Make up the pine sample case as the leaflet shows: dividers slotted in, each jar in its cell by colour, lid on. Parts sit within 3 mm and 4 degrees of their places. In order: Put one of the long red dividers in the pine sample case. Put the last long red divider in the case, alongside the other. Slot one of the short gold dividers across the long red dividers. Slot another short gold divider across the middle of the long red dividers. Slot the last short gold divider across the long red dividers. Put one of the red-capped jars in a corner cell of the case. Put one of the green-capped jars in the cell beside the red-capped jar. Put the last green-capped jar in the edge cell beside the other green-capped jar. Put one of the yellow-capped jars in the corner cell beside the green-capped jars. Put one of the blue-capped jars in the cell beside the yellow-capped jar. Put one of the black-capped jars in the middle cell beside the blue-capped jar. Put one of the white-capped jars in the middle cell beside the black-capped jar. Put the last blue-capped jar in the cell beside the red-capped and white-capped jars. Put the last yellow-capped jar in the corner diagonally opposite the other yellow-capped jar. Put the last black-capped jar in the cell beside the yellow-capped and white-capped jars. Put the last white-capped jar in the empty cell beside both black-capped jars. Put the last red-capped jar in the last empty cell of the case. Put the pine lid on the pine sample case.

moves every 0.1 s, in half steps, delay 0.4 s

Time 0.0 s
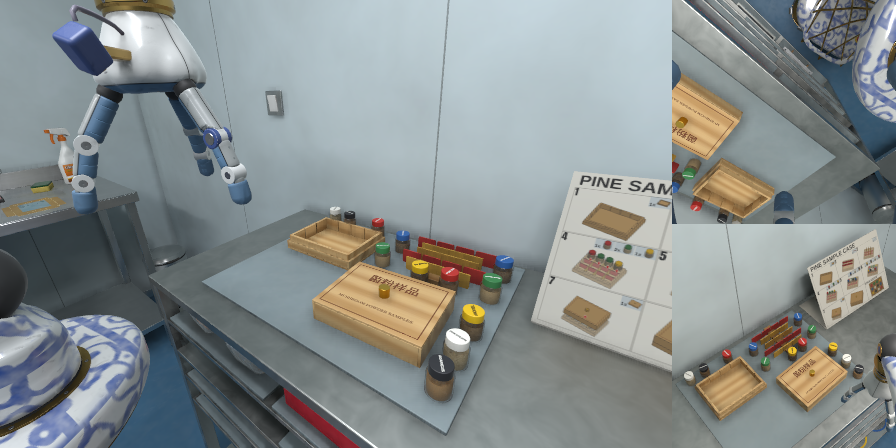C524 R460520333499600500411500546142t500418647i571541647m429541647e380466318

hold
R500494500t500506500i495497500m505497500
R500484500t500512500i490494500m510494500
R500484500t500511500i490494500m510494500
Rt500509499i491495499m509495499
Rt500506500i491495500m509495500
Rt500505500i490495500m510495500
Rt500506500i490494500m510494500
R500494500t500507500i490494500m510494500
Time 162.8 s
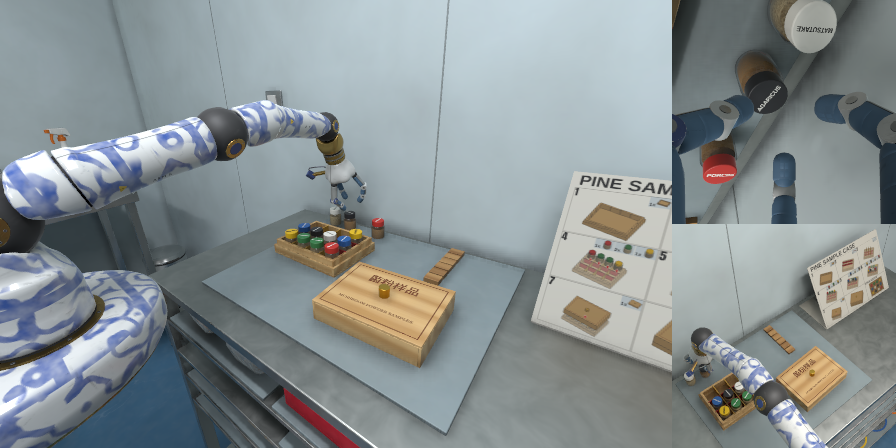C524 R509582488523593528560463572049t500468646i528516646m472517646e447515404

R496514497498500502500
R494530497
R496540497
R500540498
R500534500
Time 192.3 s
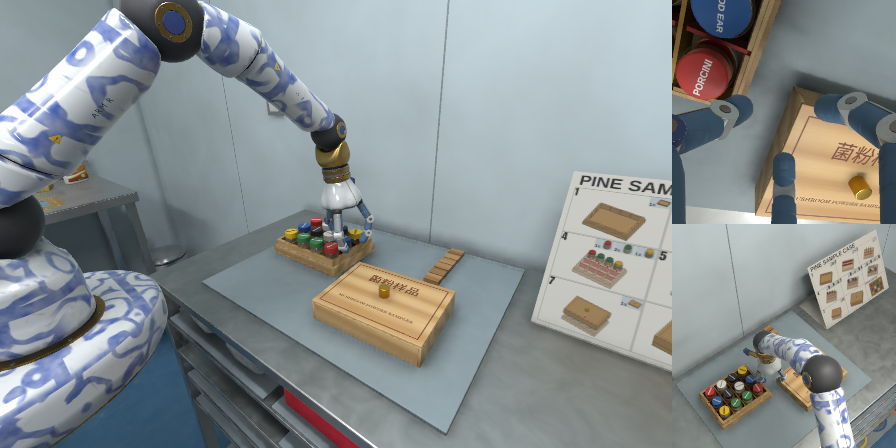C524 R508582413511599498564491424049t500467647i528516647m472516646e448475369

R540500410502524509500
R532504427503520507500
R521512453501512504500
R511510476500506502500
hold
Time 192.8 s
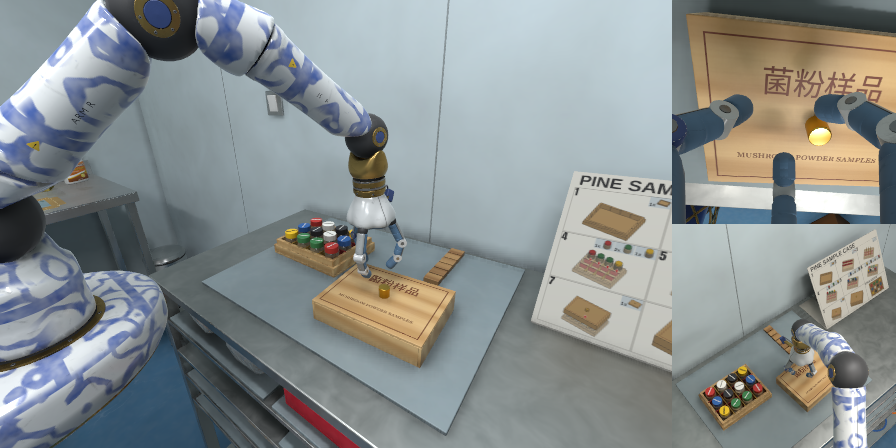C524 R519582386503600500545498411049t500467647i528516647m472516646e454477355

hold
hold
R497512507t500505500i495497500m504498500
R494524511
R494530509t500505500m504498500
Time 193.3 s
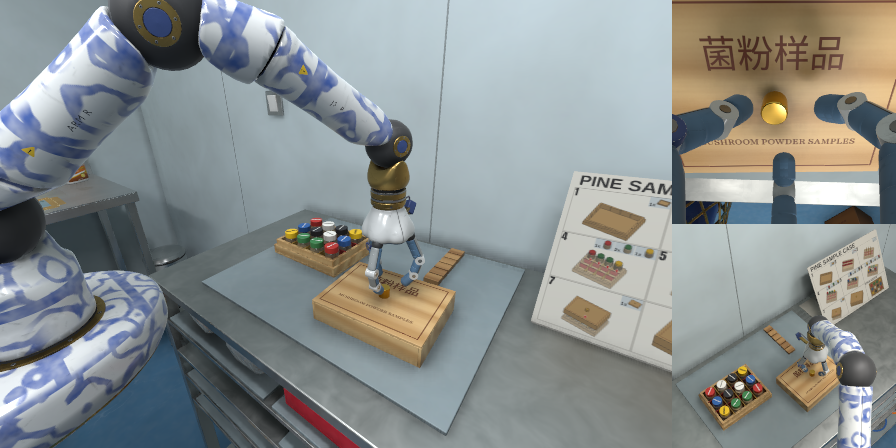C524 R522584380500600500540500408049t500467647i528516647m472516646e456479352

R497528504t500501500i499499500m501500500
R500518500t500505499i495497498m505497499
R500506500t500502500i499499500m501499500
Rt500503499i496498499m503498499
Rt500499501i501501501m500500501
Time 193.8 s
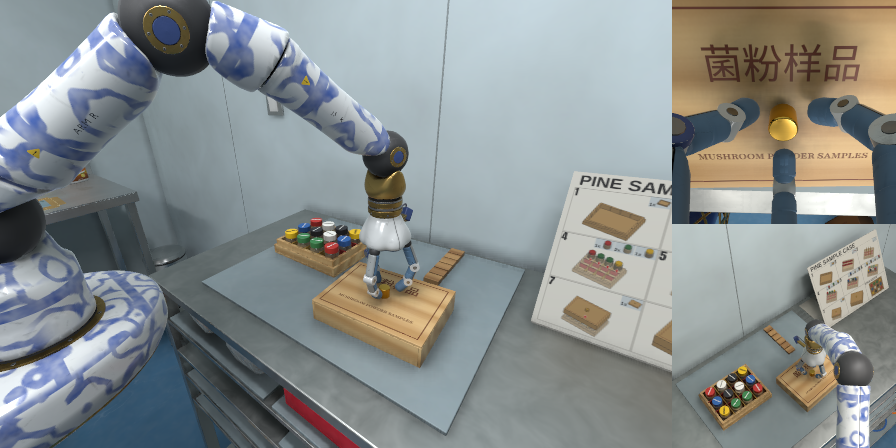C524 R520590381500600500540500408039t500473647i524513647m476514646e458481353

Rt500502500i499500500m501499500
Rt500504501i497498501m503498501
Rt500505500m504498500
Rt500505500i496498500m504498500
Rt500506500i495497500m504497500
Rt500505500i495497500m504497500
Rt500505500i495497500m504498500
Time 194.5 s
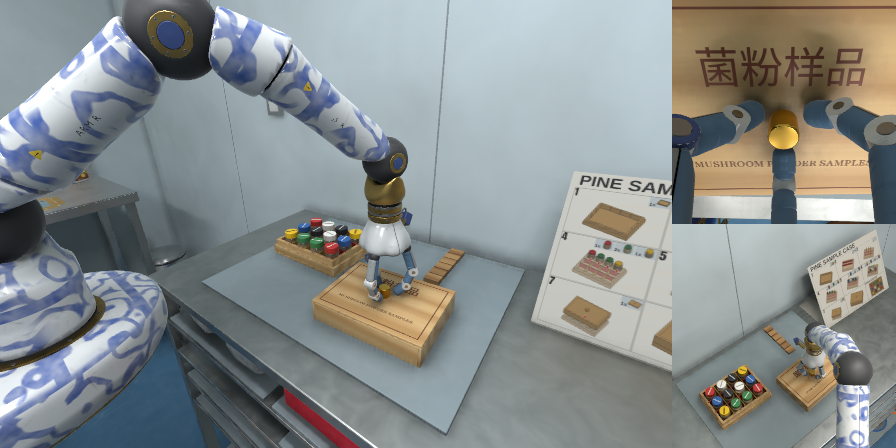C524 R520591381500600500540500408030t500478647i520511647m480512647e458482353

Rt500500499i497499500m501500500
Rt500510495i488493493m512493494
Rt500520489i477487484m523486485
R500498500t500521489i476486483m524486484
R500480500t500518490i479488485m522487485
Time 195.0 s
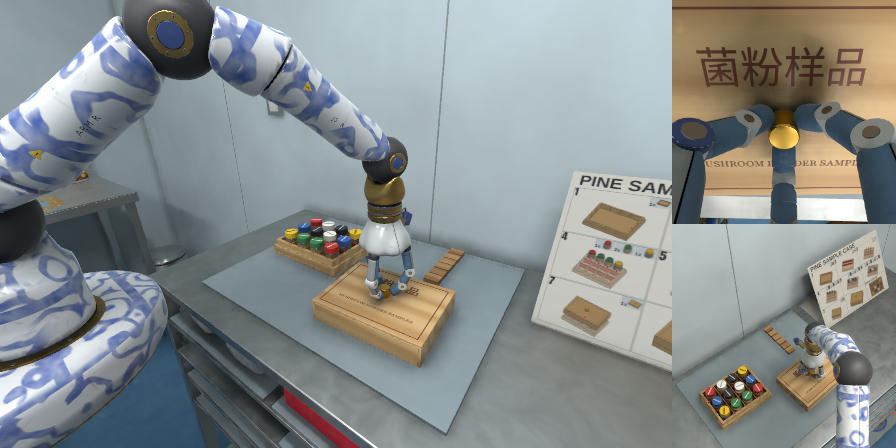C524 R520590381500600500540500408019t500483647i514508648m484509647e458482353

R500460500m522487486
R498448500500496500500i479487486
R498446500500490502500t500519490i478486485m523486485
R497454506500478502500t500521488i475485482m526485482e490486488
R496464511500468500500t500523486i472483479m528483479
R490474519500464500500t500524485i471482477m529482477
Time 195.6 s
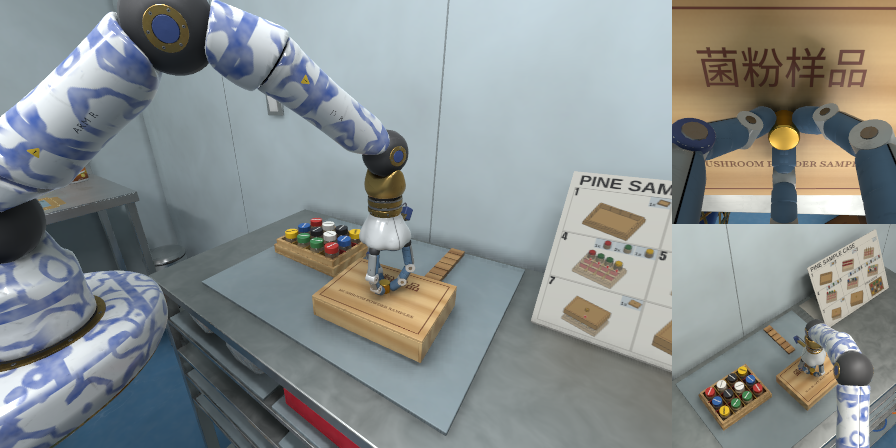C524 R520585381500600500540500409015t500485646i513508646m485509646e455478353

R487478524500464500500
R489482528500462500500
R489486528498462500500
R486492530498464500500
R484496532500464500500
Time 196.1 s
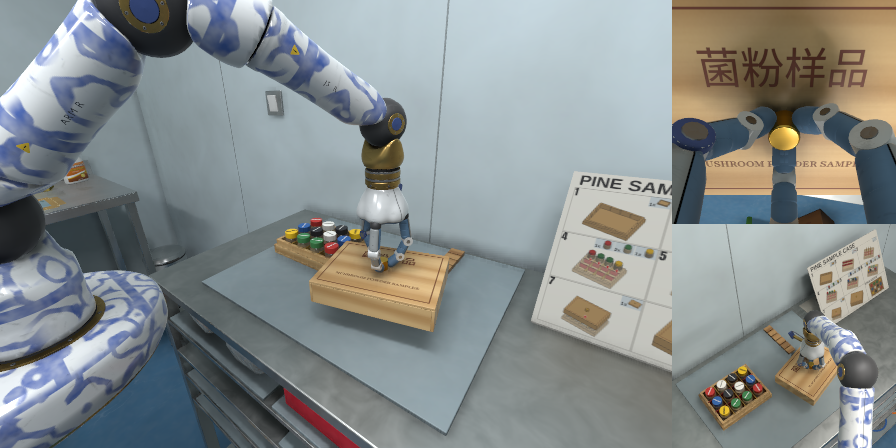C524 R519575384500600500562500422015t500485646i513508646m485508646e453475351

R486498532500462502500
R486498530500462502500
R486498530500464500500e504504501
R486498532500464500500
R486498530500464500500
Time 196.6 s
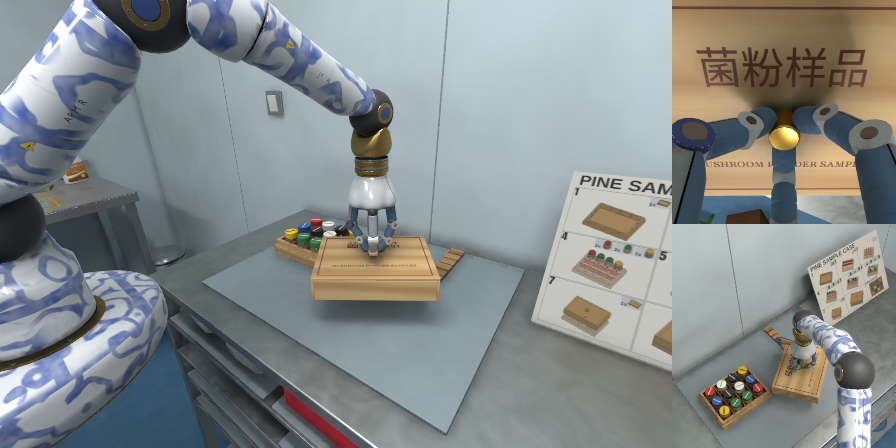C524 R515573393500600500586500449015t500485646i513508646m485508646e452475354

R486498532500464500500
R486498532500462500500
R486498530500462500500
R486498530500464500500
R484498532500464500500
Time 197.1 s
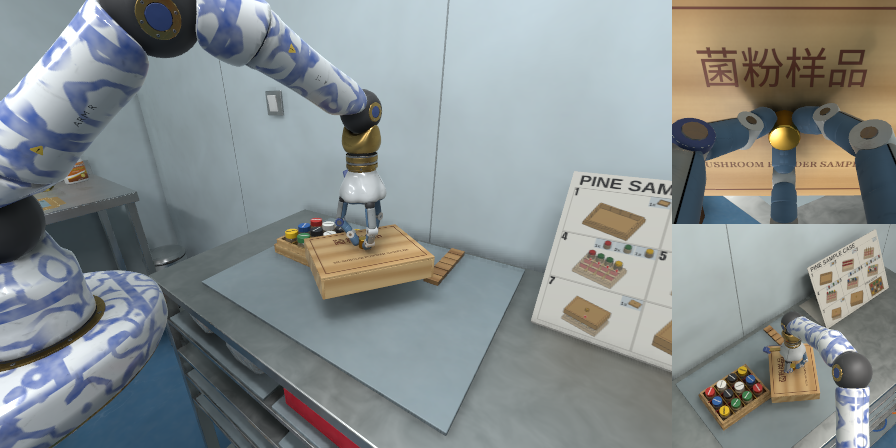C524 R512573401500600500598500482015t500485646i513508646m485508646e453476355

R486498532500462500500
R486498530500462500500
R486498530500464500500e507510505
R486498532500464500500
R486500530500464500500
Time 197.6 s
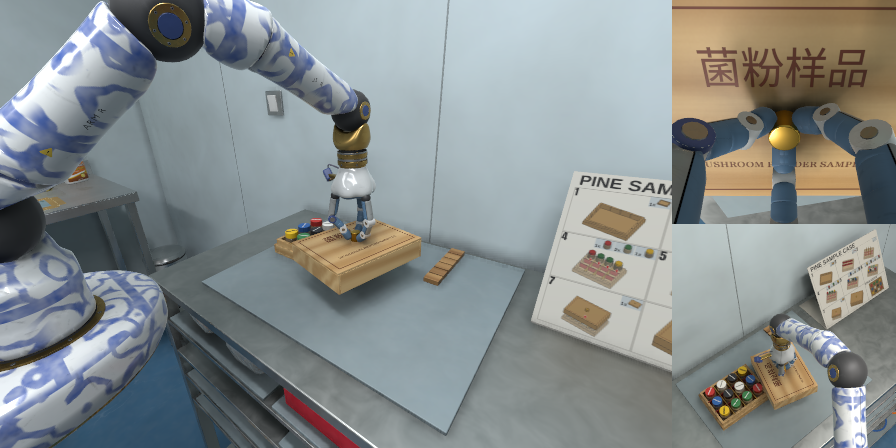C524 R507573410500600500598500517015t500485646i513508646m485508646e454477358

R484498532500462500500
R484498532500462500500
R486498530500464500500
R486498530500464500500
R486498532500464500500
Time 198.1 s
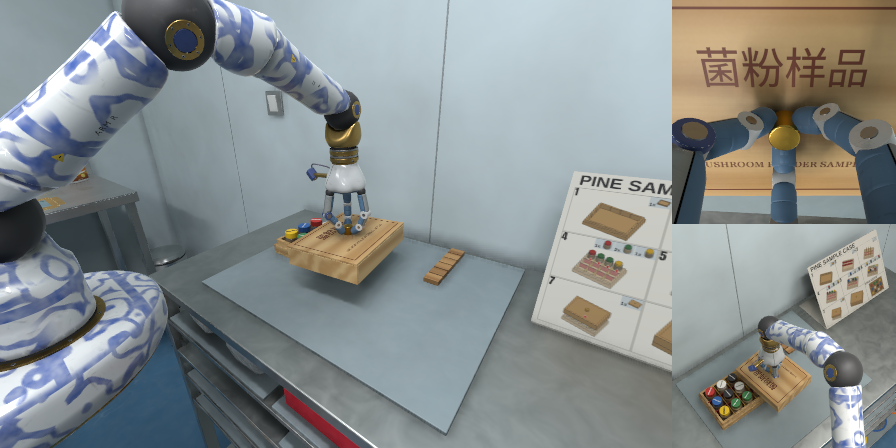C524 R504573418500600500586500551015t500485646i513508646m485508646e455479361

R486498530500464500500
R486498532500462500500
R486498532500462500500
R486498530500464500500e508516512
R486498530500464500500
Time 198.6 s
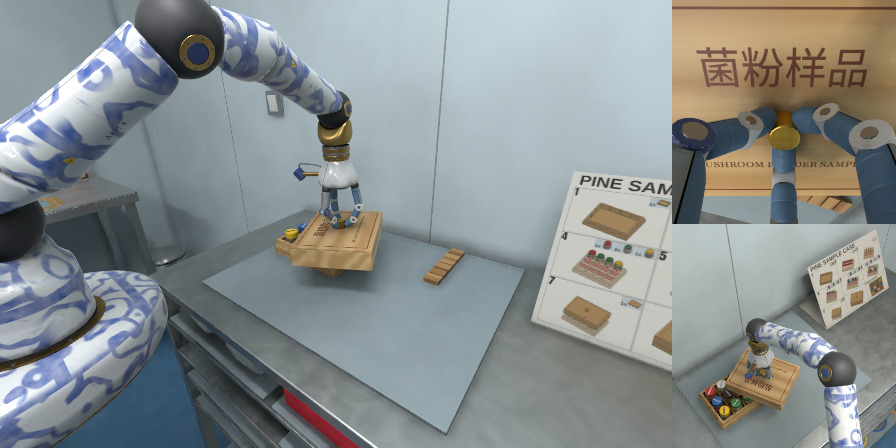C524 R500573427500600500563500577015t500485646i513508646m485508646e456482364

R486500530500464500500
R484498532500462500500
R486498532500462500500
R486498532500464500500
R486498530500464498500
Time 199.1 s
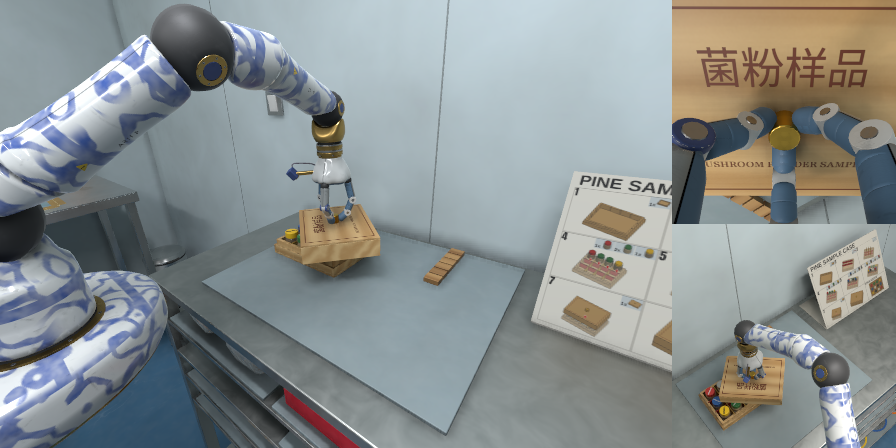C524 R496573436500600500532500595015t500485646i513508646m485508646e457486369

R484498530500462498500
R486498530500464500500
R488498530500466500500
R489500526500470500500
R491500515500482500500
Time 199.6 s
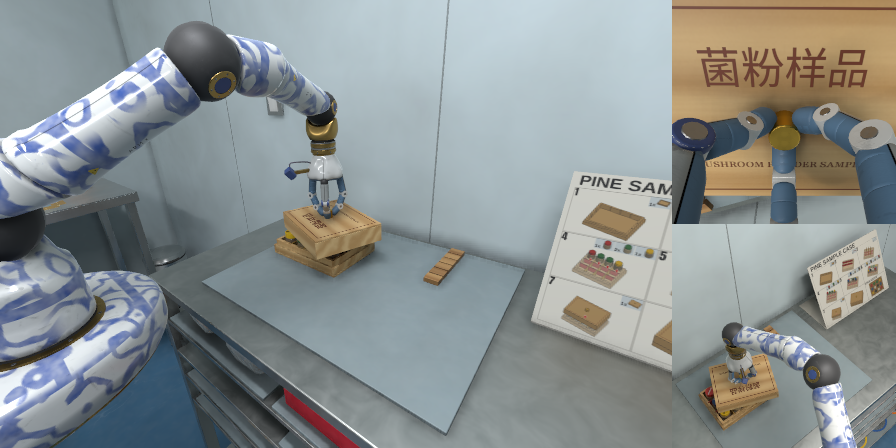C524 R492573444500600500497500600015t500485646i513508646m485508646e457489374

R495498503500494500500
R500498498
hold
Rt500523486i472481477
hold
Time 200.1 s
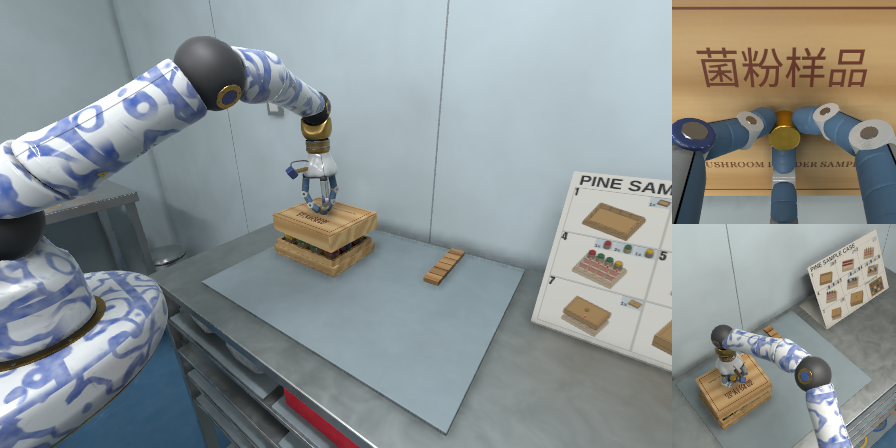C524 R489573450500600500472500596015t500485646i513508646m485508646e457491378

R498500502500496500500
R497504506500490500500
R499504506500490500500
R500502502
hold
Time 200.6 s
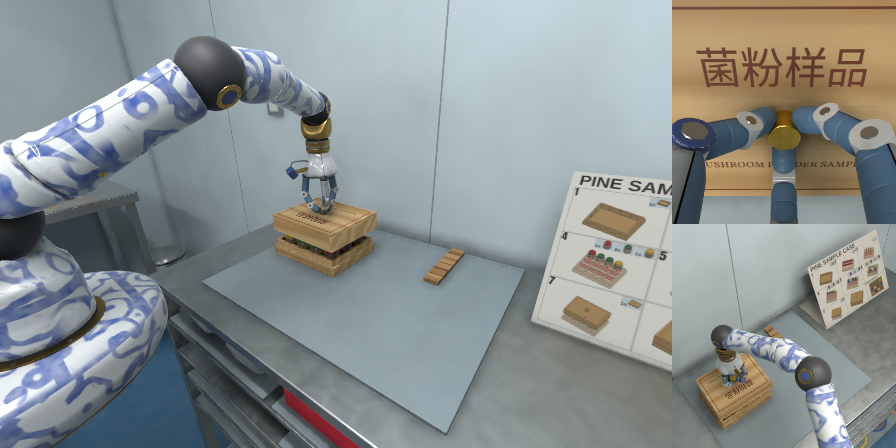C524 R489573450500600500472500596015t500485646i513507646m486508646e457492378

hold
hold
R498510502498502500500e506510501
R496522501
R498526502
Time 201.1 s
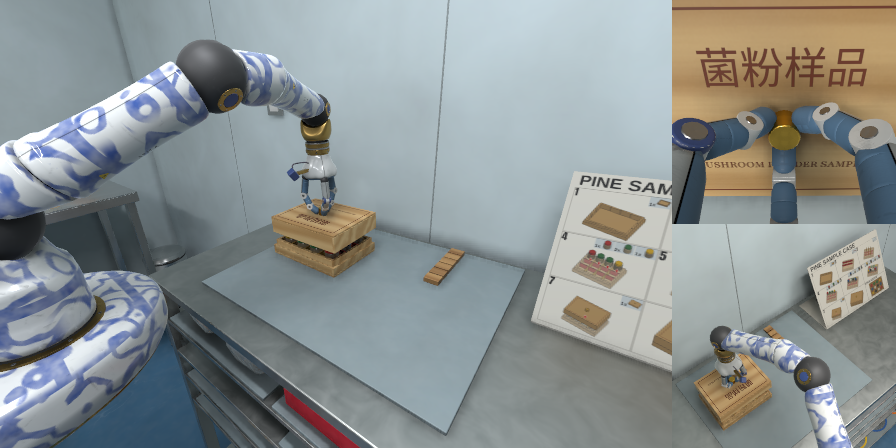C524 R489574451500600500467500594015t500485646i513507646m486508646e457492378

R498522500
R500518500
R500514500
R500510500
R498510500
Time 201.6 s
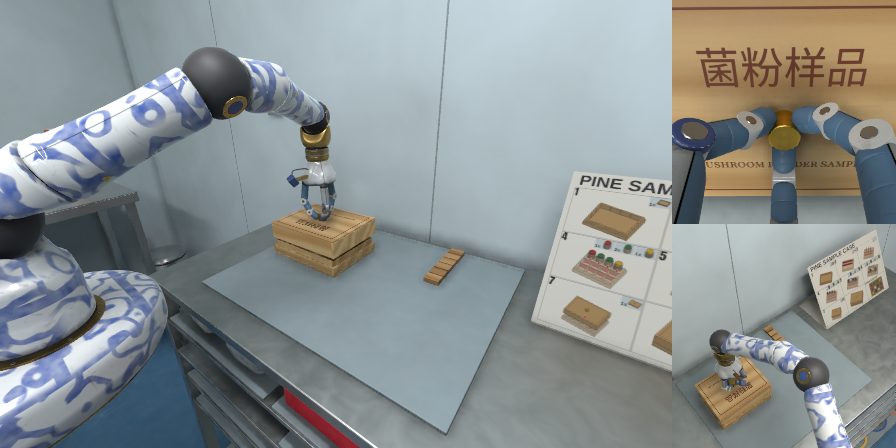C524 R488579451500600499468501595015t500485646i513507646m486508646e458495379

hold
hold
R500498500
hold
hold
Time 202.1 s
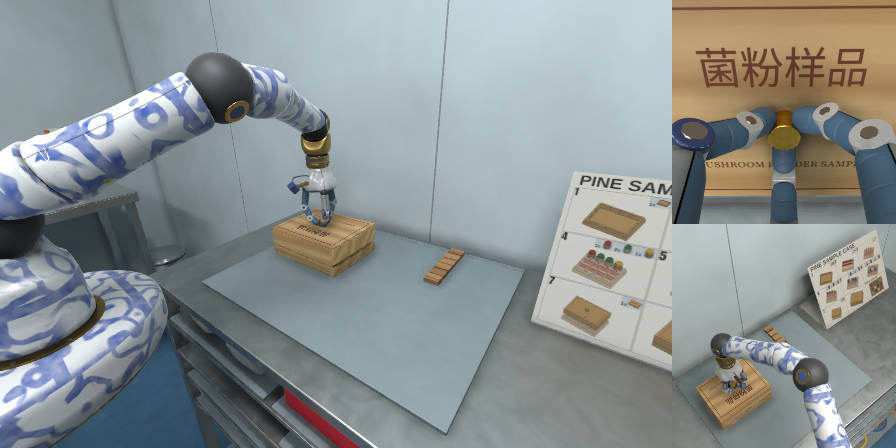C524 R488583451500600499468501595015t500485646i513507646m486508646e459496379

R500504500
R500510500
R500512500
R500510500
R500508500
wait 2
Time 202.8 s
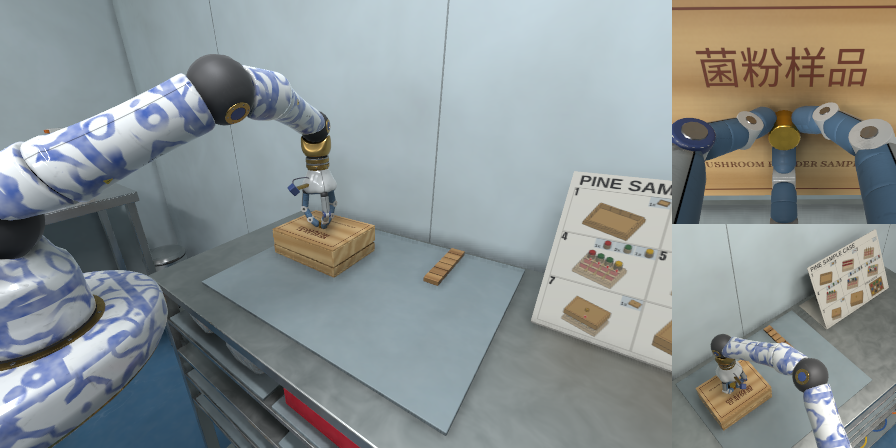C524 R488585451500600499468501595015t500485646i513507646m486508646e459497380

Rt500512494i484490491m516490491
Rt500501500i499500500m501500500
Rt500499500i501500500m499500500
Rt500499500i501501500m499501500
Rt500498500i501501500m499501500
Rt500497500i502501500m498501500
Rt500492500i508505500m493504500
Rt500490501i509506501m492505501
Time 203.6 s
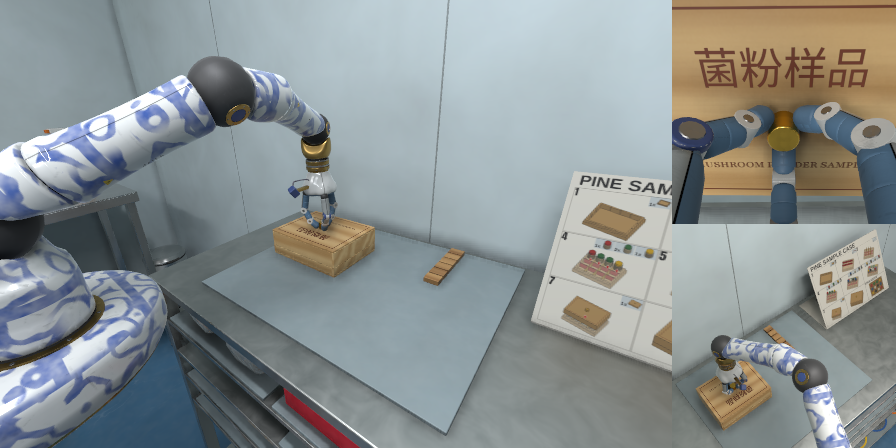C524 R488585452500600499468501595019t500483646i515508646m484509646e459497380

Rt500490501i510506501m491505501
Rt500492501i508505502m492505501
R500498498t500494501i507504502m494504501
R500484498t500499500i501501500m500500501
R498462498t500509498i491494497m511493497
R496440497t500518493i479488490m522487490
R493424493t500500501i501500501m500500501
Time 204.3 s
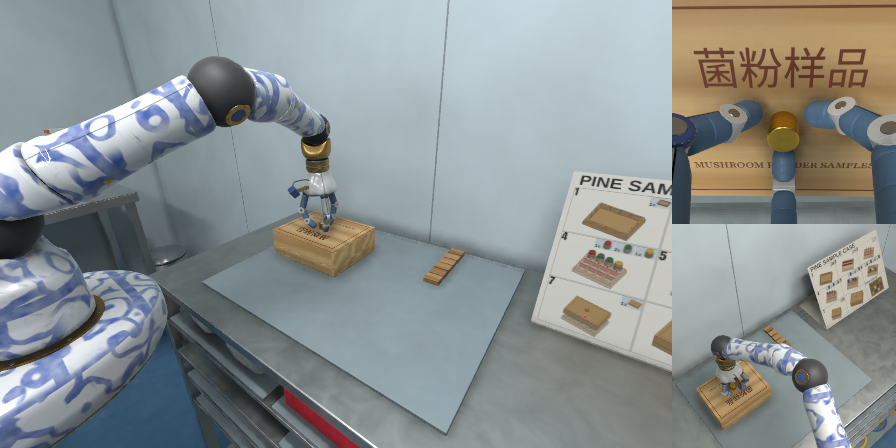C524 R488585451500600499468501595039t500472646i522513646m476514646e459497380

R488416488t500495503i506504504m494504504
R482416478498500502500i510506505m490506505e484458475
R471422470e484456464
R463442460t500499500
R454472451
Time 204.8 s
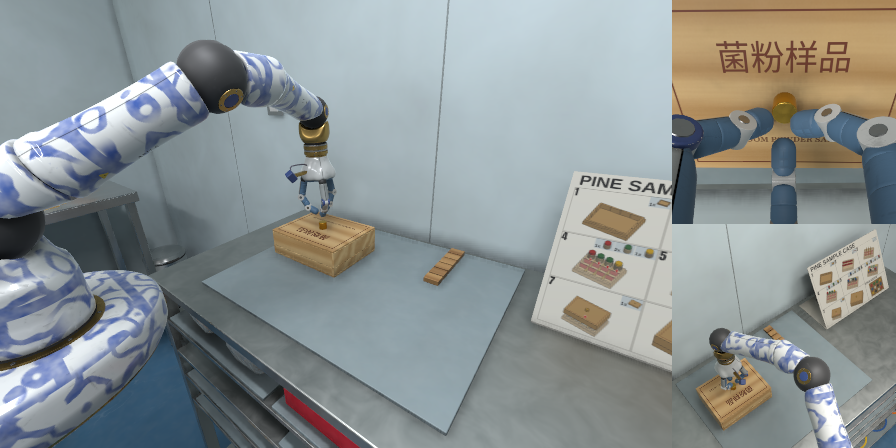C524 R487571450500600499468501595021t500480644i515509643m485509644e455488377

R456494453
R470502464
R481502480
R493500493
R498500498
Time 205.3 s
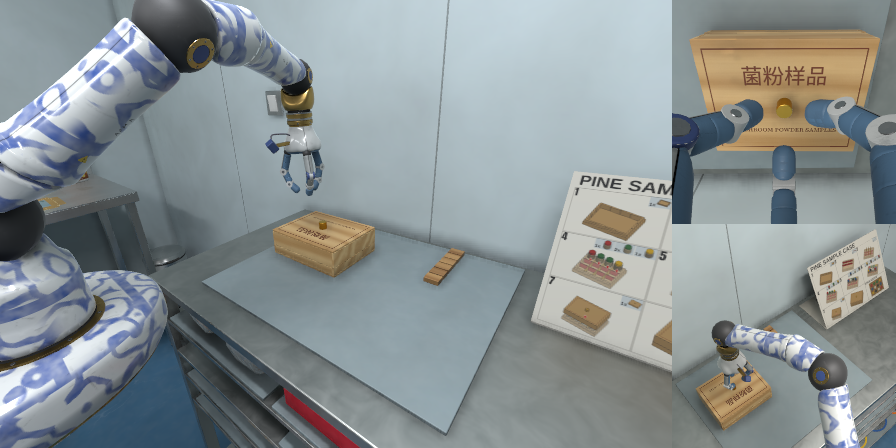C524 R478556440500600499468501595035t500475647i522513646m478513647e450475365

hold
hold
hold
hold
hold
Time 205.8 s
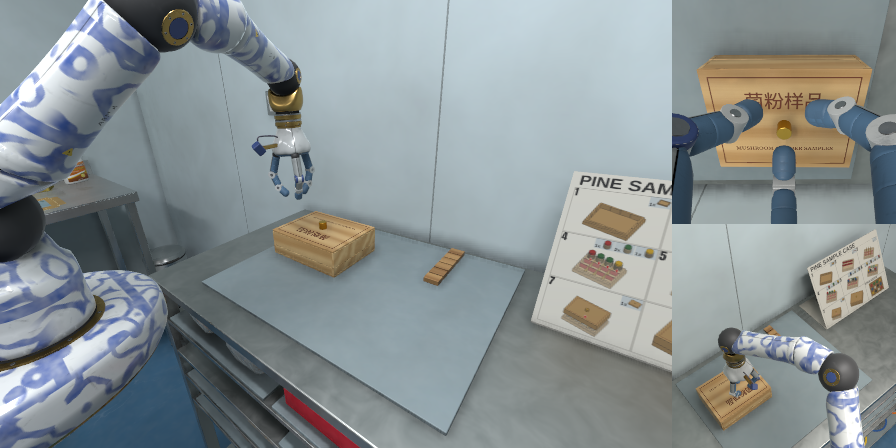C524 R475556437499600499468501595035t500475647i522513646m478513647e449473362

hold
hold
hold
hold
hold
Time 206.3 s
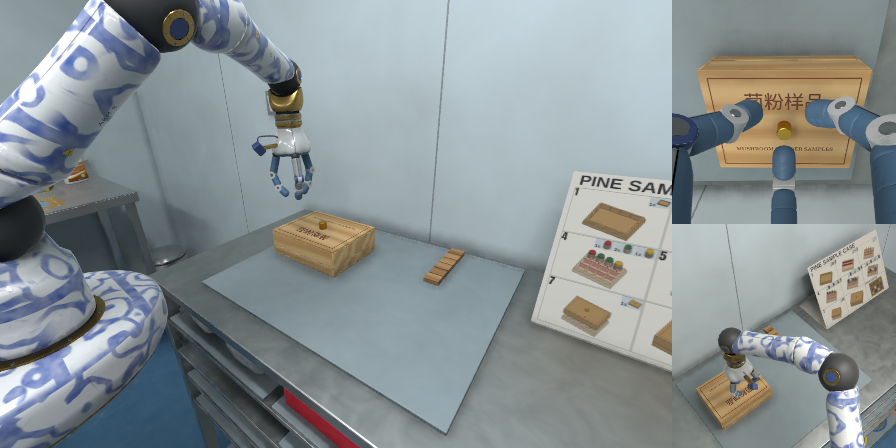C524 R475556437499600498468501595035t500475647i522513646m478513647e449473362

hold
hold
hold
hold
hold
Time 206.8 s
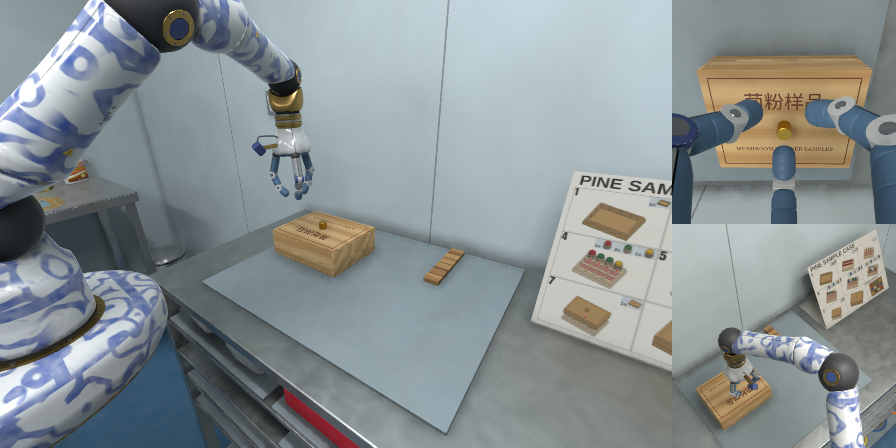C524 R475556437499600498468501595035t500475647i522513646m478513647e449473362

done
